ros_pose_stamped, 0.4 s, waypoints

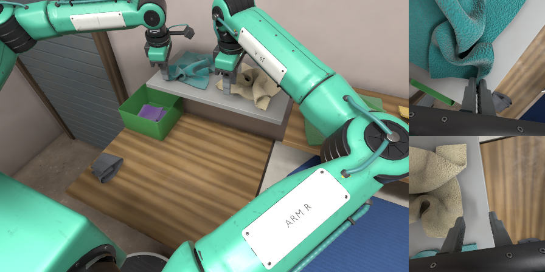R 632 -177 424, 11 -1 -99, -99 0 -11, 39. L 650 55 387, 10 3 -100, -94 -33 -10, 4. Base. Camera 119 -328 808, 60 27 -75, 41 -91 -1
right_pose: {position: {x: 0.6316, y: -0.1775, z: 0.4238}, orientation: {x: -0.705, y: 0.708, z: -0.040, w: 0.035}}
right_gripper: {position: 0.0387}
left_pose: {position: {x: 0.6503, y: 0.0548, z: 0.3868}, orientation: {x: -0.816, y: 0.576, z: -0.031, w: 0.039}}
left_gripper: {position: 0.0037}
base: {forward: 0.0000, left: 0.0000, turn_left: 0.000}

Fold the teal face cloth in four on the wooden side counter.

right_pose: {position: {x: 0.6391, y: -0.1456, z: 0.4229}, orientation: {x: -0.702, y: 0.710, z: -0.043, w: 0.037}}
left_pose: {position: {x: 0.6480, y: 0.0795, z: 0.4040}, orientation: {x: -0.774, y: 0.632, z: -0.033, w: 0.036}}
left_gripper: {position: 0.0047}
base: {forward: -0.0002, left: -0.0001, turn_left: 0.000}
